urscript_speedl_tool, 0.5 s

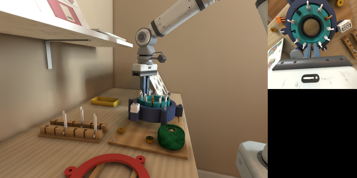R 50 147 602, 1 100 -1, -71 0 -71, 8. Base. Camera 1060, 1 22 98, 100 -3 0

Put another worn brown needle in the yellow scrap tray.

speedl(in_tool([-0.004, 0.000, -0.147, 0.01, -0.03, -0.03]), a=5)
rq_move(241)
set_base([0.000, 0.000, 0.000])
